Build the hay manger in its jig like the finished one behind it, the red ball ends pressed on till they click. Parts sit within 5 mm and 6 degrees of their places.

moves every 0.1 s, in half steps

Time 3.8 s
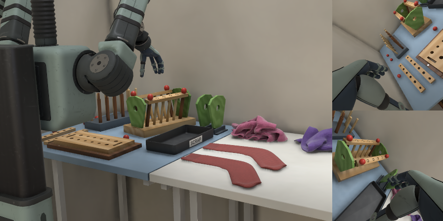C512 R483561702500600501556499583081t513490603i518589604m503590605r489590602e479491616 L355561714501600499444500417081t513510603i518411604m503410605r489410602e380481664

R500502496 L500500496
hold
Li501500500r500509501
Lm501500500r500536496
Li502500500m502500500r502554473
Lr502546457
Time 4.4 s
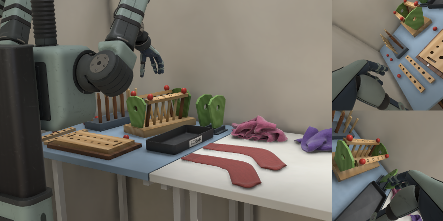C512 R483561702500600501556499583081t513490603i518589604m503590605r489590602e479491616 L355561714501600499445500417081t513510603i519411604m504410605r489431602e380481664

Lr502523461
hold
Lr500501493
Li500501501r500500495
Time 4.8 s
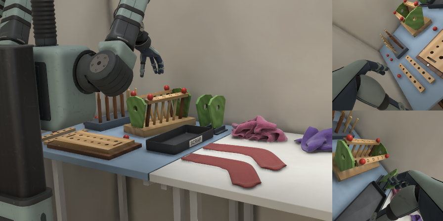C512 R483561702500600501556499583081t513490603i518589604m503590605r489590602e479491616 L355561714501600499445500417081t513511603i520411604m505411605r491467559e380481664

L500498502500494500500t500497501i500506501m500504500
L499494510500484500500t500493501i500510501m500507500
L499494522502468500500t500490501i500511500m500510500
L498498534502452500500t500489500m500511500
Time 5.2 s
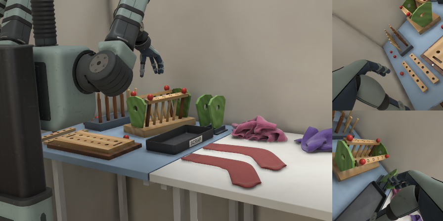C512 R482561702500600501556499583081t513490603i518589604m503590605r489590602e479491616 L355560717501600499456500410073t513504605i520422606m505417605r491467556e383481664

L497502540500442500500t500489500i500506499m500511500
L497502544500440500500t500489500i500507500m500512500
L497502540502448500500t500494500i500505500m500510500
L497500530502462500500t500495500i500505500m500505500
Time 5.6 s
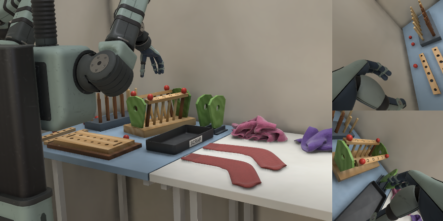C512 R483561702500600501556499583081t513490603i518589604m503590605r489590602e479491616 L354561727501600500497500400050t513492604i520429605m505431605r491467556e395485665

L498500516502478500500t500496500i500505500m500503500
Lt500493500i500503500m500503499
Lt502473494i499513498m500514496r500500498
R500500496 Lt500499500i500501500m500501500r501500500
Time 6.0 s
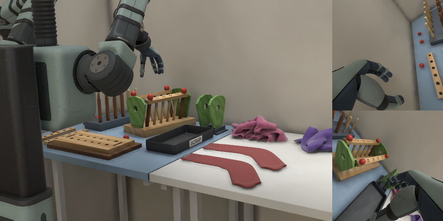C512 R482561702500600501556499583081t513490603i518589604m503590605r489590602e479491616 L354561729501600500507500400035t513483604i519435605m505436604r491467555e398487665

L500500498
Lm500493502r500500501
hold
L500502496 B499501497
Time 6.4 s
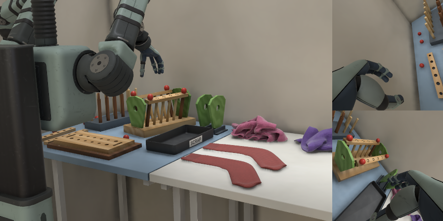C512 R483561702500600501556499583081t513490603i518589604m503590605r489590602e479491616 L354560729501600500506500400040t513487604i519434605m505434605r492467556e398487666

B496506489
B492512477
B488518465
B484524455
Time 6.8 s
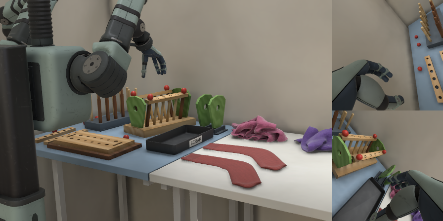C512 R485561697500600500561499579081t513490603i518589604m503590605r489590602e475491612 L358560732501600500500500400041t513488604i519434605m505434605r491467556e398487666

B481529446
B479533437
B477537431
B476540427
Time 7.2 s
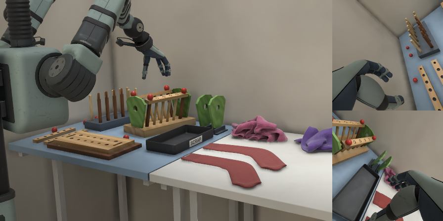C512 R488560680500600501575499567081t513490603i518589604m503590605r489590602e462491600 L369560738501600501481501402041t513488604i519434605m505434605r491467556e396487667

L499508510498500500500 B476540424
Le509502494 B476540424
B476539425
B477537428
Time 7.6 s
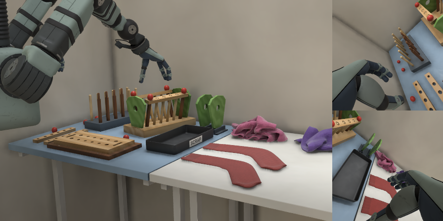C512 R487562663500600500588500548081t513490603i518589604m503590605r489590602e444491588 L386561747500600499459499409041t513488604i519434605m505434605r491467556e396487669

B478534434
L497502499 B480531442
B483526450
B487521460
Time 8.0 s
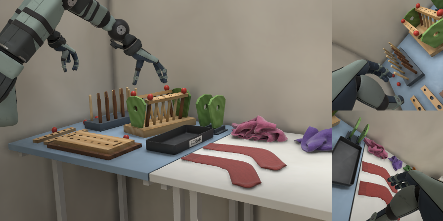C512 R483561647501600500595499531081t513490603i518589604m503590605r489590602e428491582 L399561748501600499443500418041t513488604i519434605m505434605r491467556e396487670

B490515471
B494508483
hold
hold
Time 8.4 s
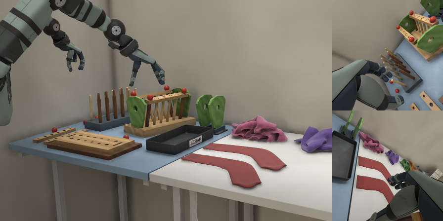C512 R482561641501600500597499525081t513490603i518589604m503590605r489590602e422491580 L403560747501600500439500421041t513488604i519434605m505434605r491467556e396487670

hold
hold
hold
hold
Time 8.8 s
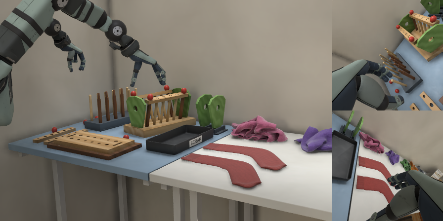C512 R482561642501600500597499525081t513490603i518589604m503590605r489590602e422491580 L403561748500600499439500421041t513488604i519434605m505434605r491467556e396487671

hold
hold
hold
hold
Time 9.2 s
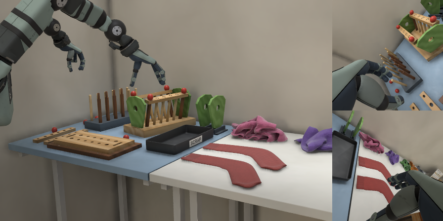C512 R482561642501600500597499525081t513490603i518589604m503590605r489590602e422491580 L403561748500600499439500421041t513488604i519434605m505434605r491467556e395487671

L502500503500492500500
L506500508500482500500
L514508517500468500500
L521520527500456500500
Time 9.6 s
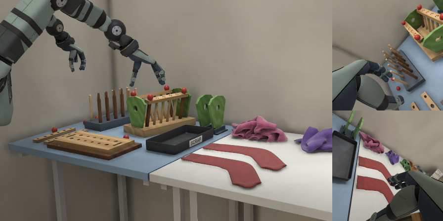C512 R482561642501600500597499525081t513490603i518589604m503590605r489590602e422491580 L405561750500600499450499413041t513488604i519434605m505434605r491467556e399490669

L527526532502448499500
L528528534502444499500
L527528535500442500500
L525528536500442500500
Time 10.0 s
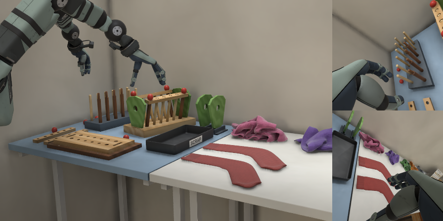C512 R482561642501600500597499525081t513490603i518589604m503590605r489590602e422491580 L410566757500600499484499401041t513488604i519434605m505434605r491467556e407499668

L525528536502444499500
L527528535502444499500e522542528
L527528535502442499500
L526530533500444500500
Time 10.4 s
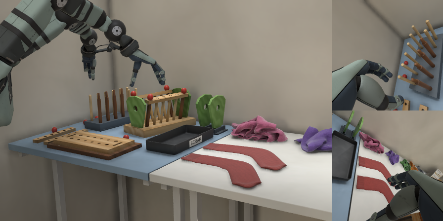C512 R482561642501600500597499525081t513490603i518589604m503590605r489590602e422491580 L417573767500600500532500405041t513488604i519434605m505434605r491467556e412508675

L523538533500448500500
L519546528502454499500
L511548516502470499500
L502540503
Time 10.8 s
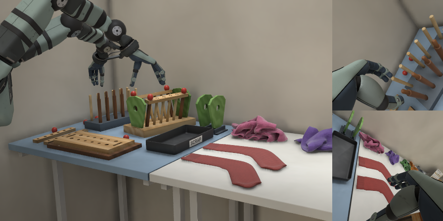C512 R482561642501600500597499525081t513490603i518589604m503590605r489590602e422491580 L422582774500600500561500421041t513488604i519434605m505434605r491467556e412515686

L499522496
L498506494
hold
hold
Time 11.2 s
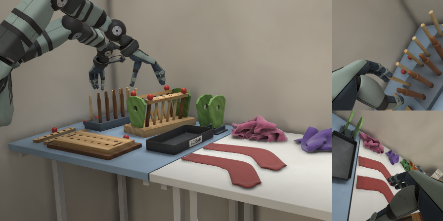C512 R482561642501600500597499525081t513490603i518589604m503590605r489590602e422491580 L422585773500600500561500421041t513488604i519434605m505434605r491467556e413516687

hold
hold
L498500497
L497500495
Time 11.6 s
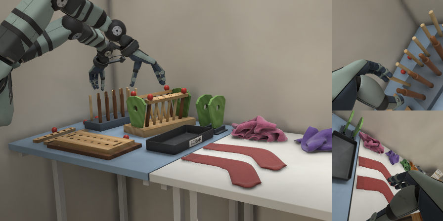C512 R482561642501600500597499525081t513490603i518589604m503590605r489590602e422491580 L422585773500600500561500421041t513488604i519434605m505434605r491467556e413516687

hold
hold
hold
L494516495t500495500i500503500m500503500
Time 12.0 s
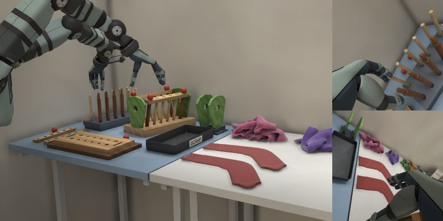C512 R482561642501600500597499525081t513490603i518589604m503590605r489590602e422491580 L422585773500600500561500421041t513488604i519434605m505434605r491467556e413516686

L491534494t500494500i500505500m500505500
L492546496t500494500
L495550496t500495500i500505500m500505500
L498550497t500496500i500505500m500505500
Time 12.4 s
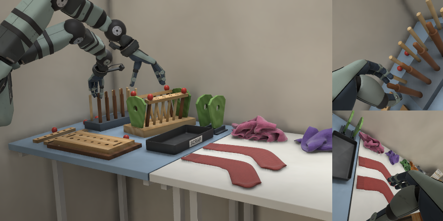C512 R482561642501600500597499525081t513490603i518589604m503590605r489590602e422491580 L421596773500600500561500421029t513481605i519440605m505440605r491467556e414521687

L498542497t500496500i500505500m500505500
L498524497t500496500i500505500m500505500
Lt500496500i500505500m500505500
Lt500496500i500505500m500505500
